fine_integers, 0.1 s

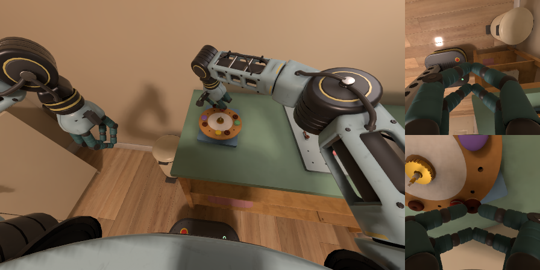R 599 -10 66, 32 -23 -92, 58 81 -1, 12, tips 19 -14 109, 19 14 108, -19 6 108, -19 -5 107. L 323 316 126, 0 -1 -100, 98 -17 1, 0, tips 18 5 130, 19 -8 130, -19 -8 130, -19 6 130. Base. Camera 127 10 455, 60 6 -80, 11 -99 0
59918,-963,6649,8386,26228,-1812,1191,1857,-1387,10939,1857,1424,10839,-1857,555,10763,-1857,-510,10748,32323,31649,12642,23989,20119,-75,0,1850,497,13028,1857,-817,13039,-1857,-771,13046,-1857,550,13006,0,0,0

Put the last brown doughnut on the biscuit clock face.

59664,-793,5873,8387,26229,-1817,0,1857,-631,10487,1857,283,10083,-1857,-264,10125,-1857,266,10155,32327,31657,12631,23994,20123,-59,0,1850,381,12912,1857,-514,12872,-1857,-373,12915,-1857,162,12889,21,21,-6
